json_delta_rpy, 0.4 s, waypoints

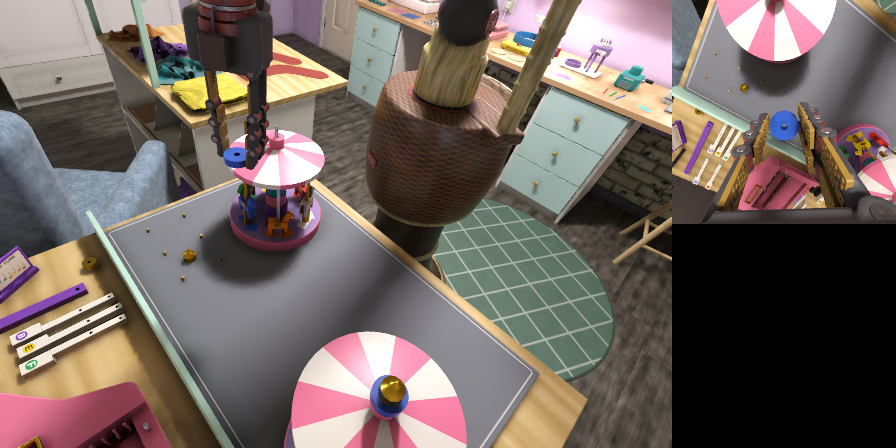R 607 312 315, 0 1 -100, -86 51 0, 37. Camera 638 780 618, -29 -66 -70, -95 29 12

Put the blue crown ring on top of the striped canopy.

{"arm": {"position": {"x": -72.5, "y": -136.5, "z": -8.3}, "rotation": {"roll": -0.1, "pitch": 0.4, "yaw": 18.1}, "grip": 0.22}}
